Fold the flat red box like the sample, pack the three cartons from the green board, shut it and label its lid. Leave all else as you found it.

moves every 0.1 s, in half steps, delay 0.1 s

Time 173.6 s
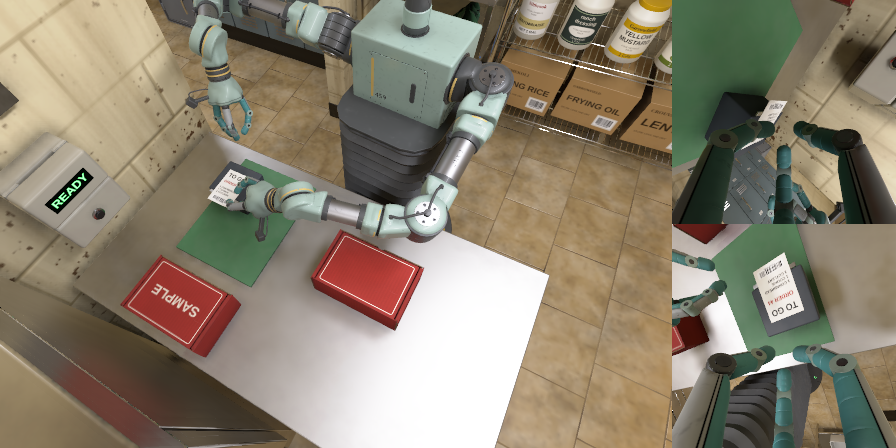C561 R417695432506593463487538592024t500480646i517510646m483510647e407650524 L419708386422550537440457432026t500521647i518490646m482490646e535685354

L496534507505500511500
L490550509507502517500
L485558513510502520500
L480558516510502522500
L478548517508500521500
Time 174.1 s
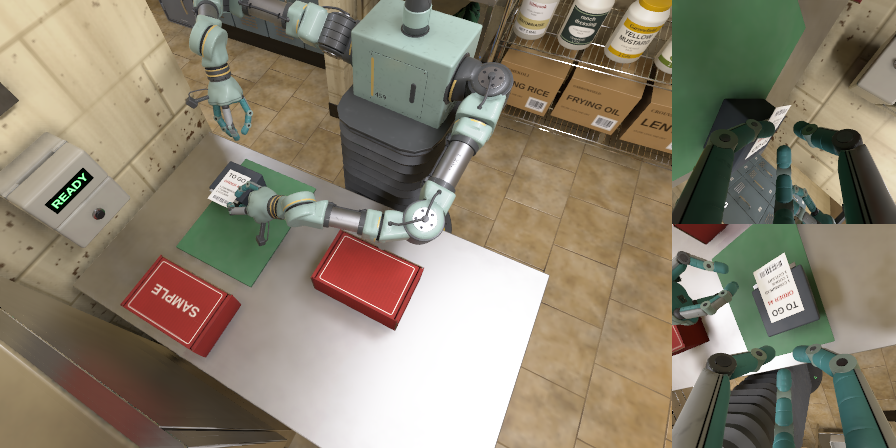C561 R417695432506593463487537592024t500480646i517510646m483510647e407650524 L417715387419542540443455431026t500521647i518490646m482490646e535695356

L477536515507500517500
L477520515
L479510514504500505500
L479502514
L478498512
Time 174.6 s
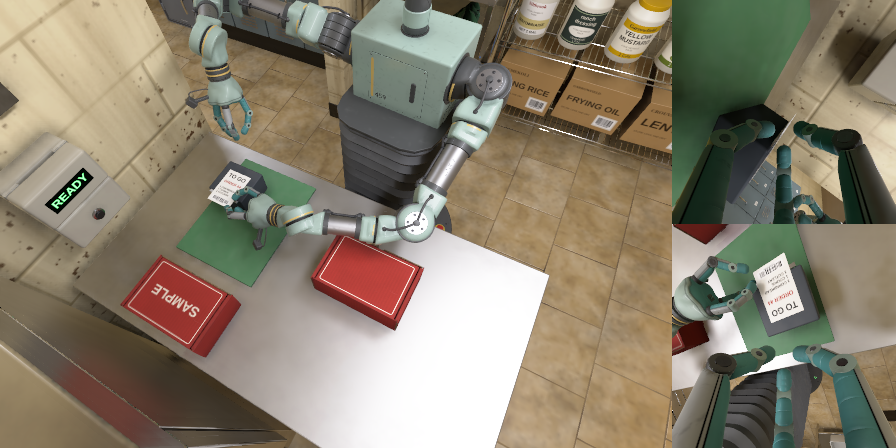C561 R417695432506593463487538592024t500480646i517510646m483510647e407650524 L412723390415532542447453430026t500521647i518490646m482490646e533706363

L478498512
L479498514
hold
hold
L501496502
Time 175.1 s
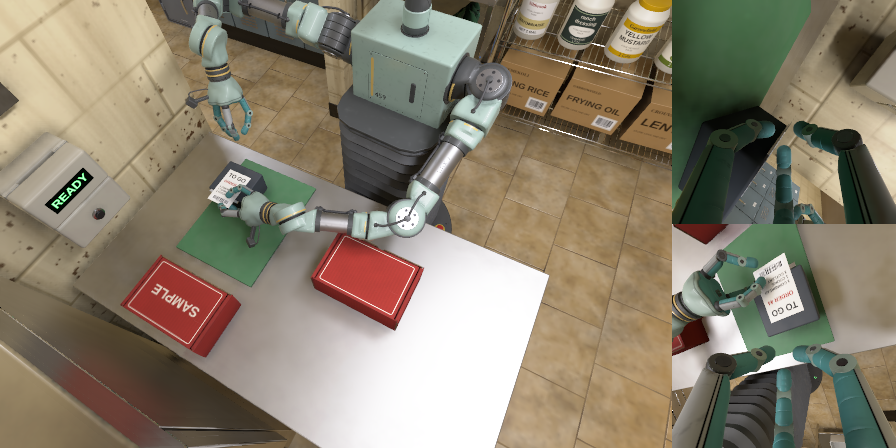C561 R417695432506593463487538592024t500480646i517510646m483510647e407650524 L407723393415531542447453429026t500521647i518490646m482490646e528706367

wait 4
L504496501
L506494500
hold
hold
hold
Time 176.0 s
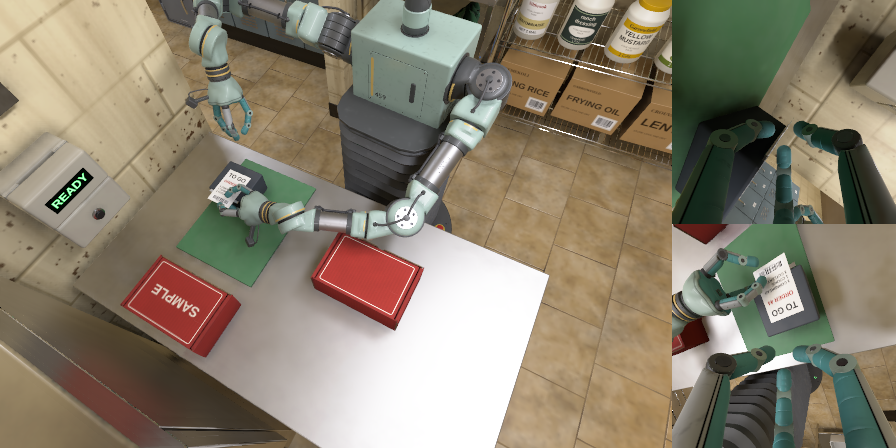C561 R417695432506593463487538592024t500480646i517510646m483510647e407650524 L407723393415531542447453429026t500521647i518490646m482490646e528706367

hold
Lt500494500i496502501m503502501
hold
Lt500494500i495502500m504502500
Lt500494500i494503500m505503500
Lt500494500i494503500m505503500
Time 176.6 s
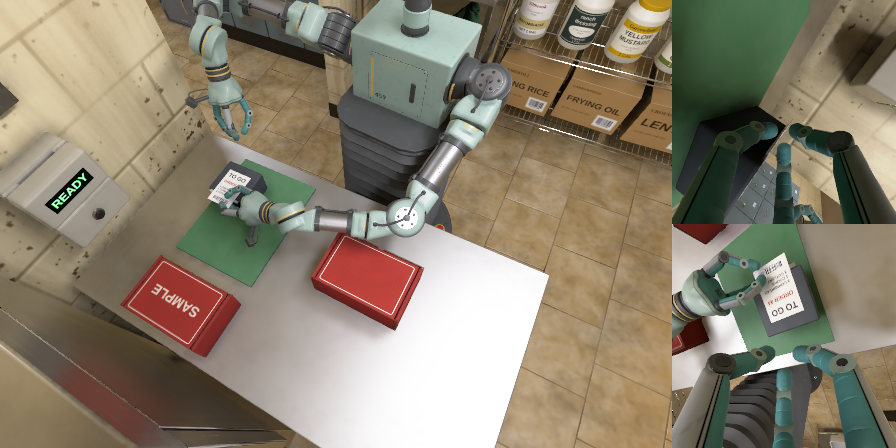C561 R417695432506593463487538592024t500480646i517510646m483510647e407650524 L407723393415531542447453429016t500515647i514492647m485491647e528706367

Lt500494500i495503500m505503500
Lt500494499i494504499m505503499
Lt500494499i494504499m505503499
Lt500497499m505503499
Lt500499499i498501499m504502500
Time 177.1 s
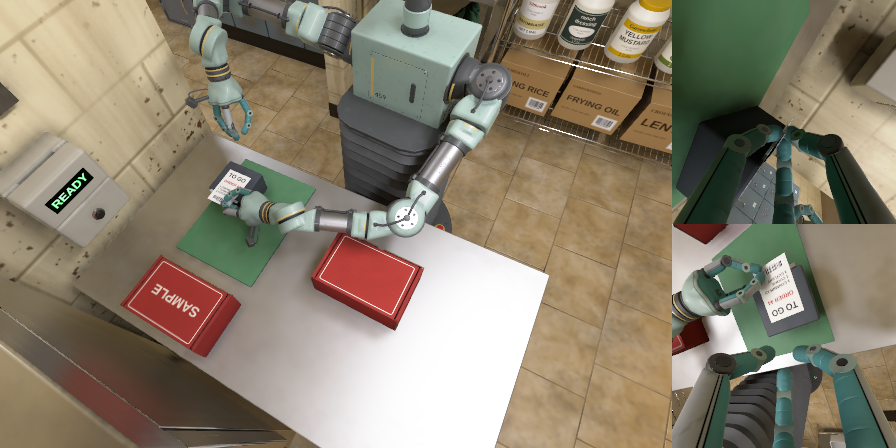C561 R417695432506593463487538592024t500480646i517510646m483510647e407650524 L407723392415531542447453429002t500508647i508495648m492496647e528706367

Lt500497498i496503497m502500499
Lt500491496i488507493m508504495
Lt500486493i482510489m514508490
hold
Li483510489
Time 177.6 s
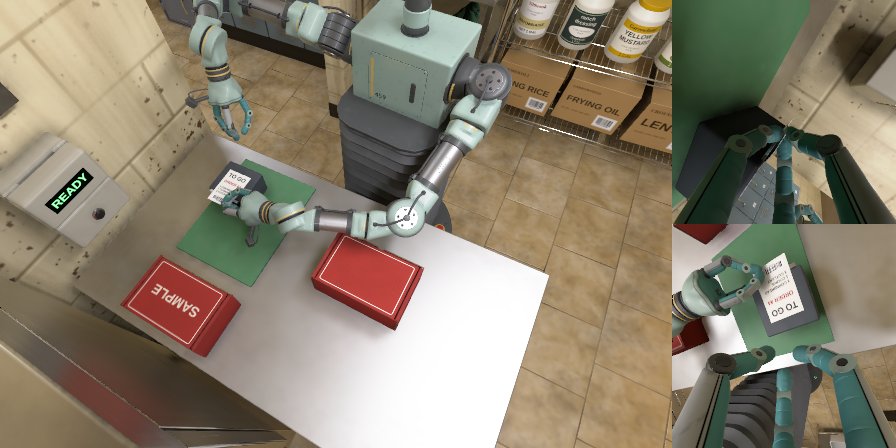C561 R417695432506593463487538592024t500480646i517510646m483510647e407650524 L407723392415531542448453429000t500507647i507495647m493497646e528706367

L503494497i484510489
L500490492
L498482484
L498474480
L499466475t500487493i483513488m515508490
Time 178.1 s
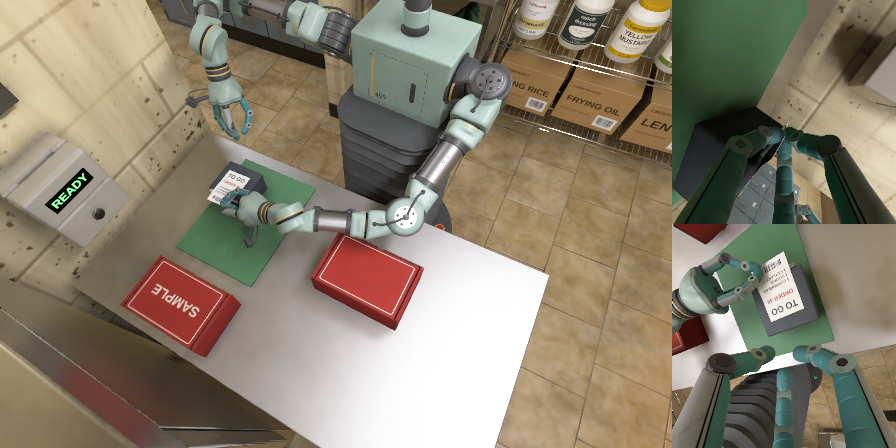C561 R417695433506593463487538592024t500480646i517510646m483510647e407650524 L406722391415531542447453429000t500506646i506495647m494497646e527705367

L502460479t500489494i485511490m513507492
L507450481
L515440486
L520432488
L523432492
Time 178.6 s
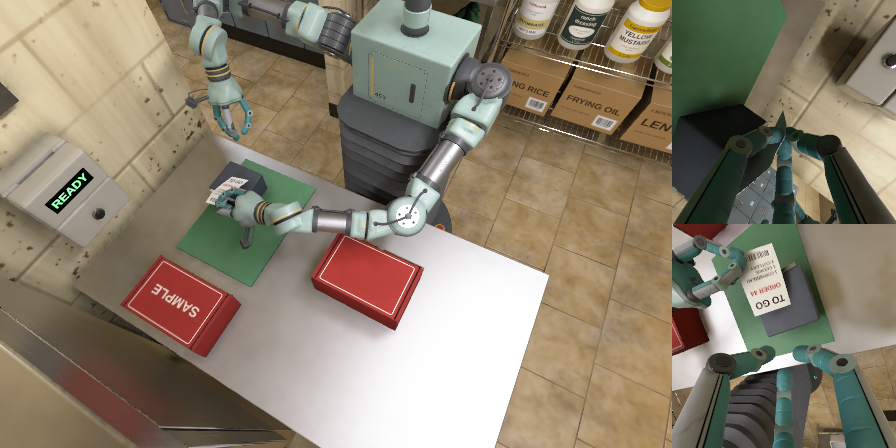C561 R417695432506593463487537592024t500480646i517510646m483510647e407650524 L407713387415531542447453429000t500506647i506495647m494497646e527700364

L519448495
hold
L506488500501500502500
hold
hold
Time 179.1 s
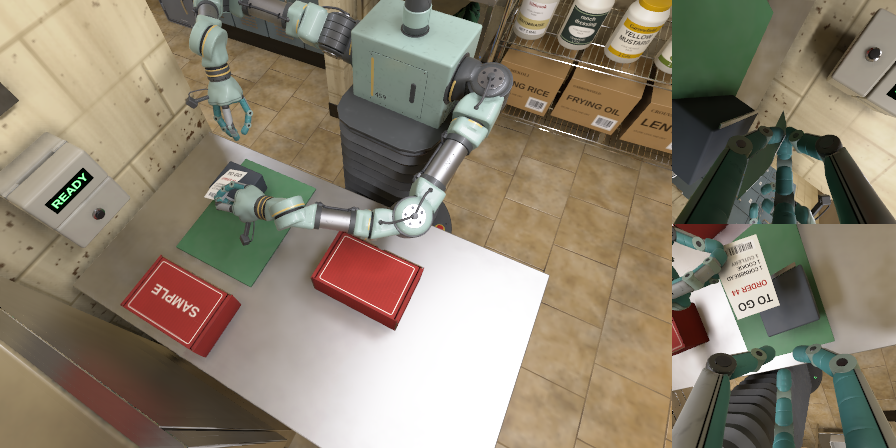C561 R417695432506593463487538592024t500480646i517510646m483510647e407650524 L409706385415531542448453429000t500506647i506495647m494497646e530695360

hold
R522498488498502501500 L510484499
R541498470e490486465 L521472492
R568500448496504501500 L547468476
R590500429492506502500 L576476458
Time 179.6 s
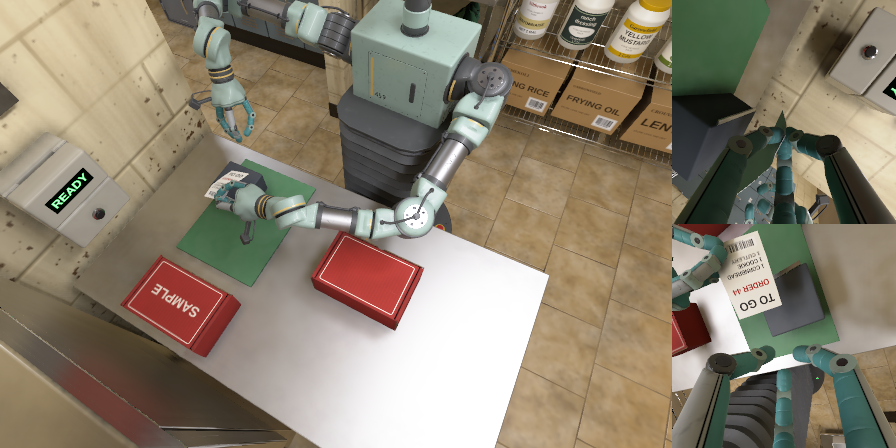C561 R420696430505592462488538592024t500480646i517510646m483510647e407649522 L410703385415531542448452429000t500506647i506495647m494497646e530695359

R604502417492508500500 L597486444
R611502413490510501500 L609494438
R611502413489510499500e504442372 L613498437
R611504415489508499500 L613498437500502500500
R611502415489508499500 L611498438
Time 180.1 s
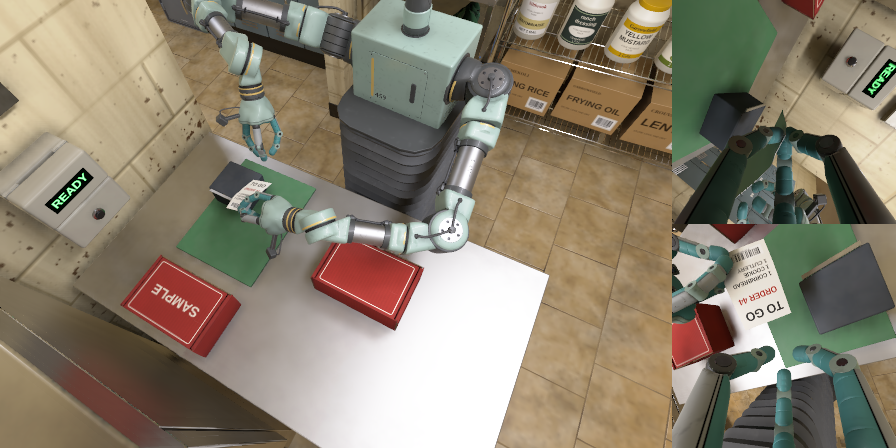C561 R440696412501590457493543590024t500480646i517510646m483510647e405639501 L430702373414531542448452429000t500506647i506495647m494497646e548695350

R611504415491508498500 L613500437
R611502413489510499500 L613500435501502502500
R611502413489508499500e551470347 L615500435
R611502415489508499500e562474350 L613500437
R611504415489508499500e571480353 L613498437
